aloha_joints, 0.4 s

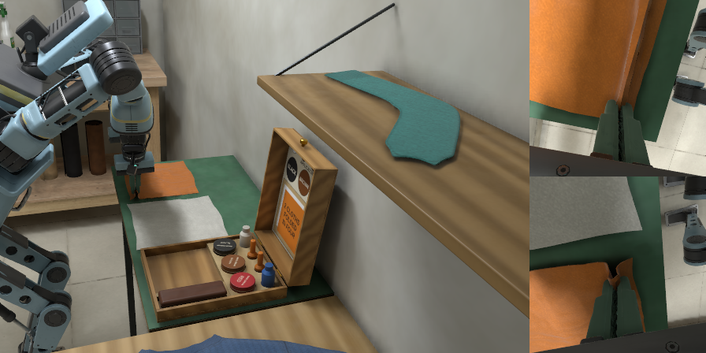R joints 165 15 -143 129 112 -28 171, 383 -93 29, 0 18 -98, -100 -2 -1, 2. L joints 136 40 -112 130 -90 63 -2, 386 117 28, 1 -18 -98, -100 -1 -1, 2. Torso joints 333. Base. Camera 234 -1554 799, 33 83 -44, 94 -34 6
[2.379, 0.707, -1.956, 2.275, -1.572, 1.099, -0.029, 0.02, 2.879, 0.266, -2.504, 2.250, 1.950, -0.488, 2.978, 0.02, 0.333, 0.000, 0.000, 0.000]

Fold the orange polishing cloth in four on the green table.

[2.424, 0.704, -1.903, 2.193, -1.415, 1.159, -0.135, 0.03, 2.803, 0.423, -2.330, 2.165, 2.014, -0.755, 2.876, 0.03, 0.333, 0.000, 0.000, 0.000]
